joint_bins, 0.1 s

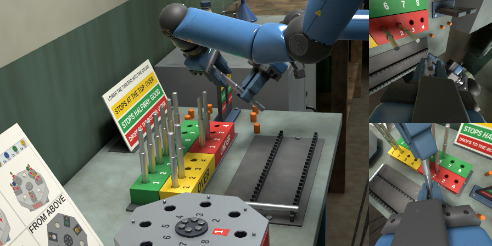R joints 4 -24 115 31 -57 -48, 415 -140 152, 59 40 -70, 57 -82 1, 14. L joints -23 24 75 41 -103 8, 464 -106 213, -34 -55 -76, -28 -72 64, 28. Torso joints 827. Base. Camera 219 1328 681, 22 -90 -37, -98 -21 -8

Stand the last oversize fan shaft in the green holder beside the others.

128 128 128 128 128 128 0 127 127 128 128 129 128 75 128 128 128 128
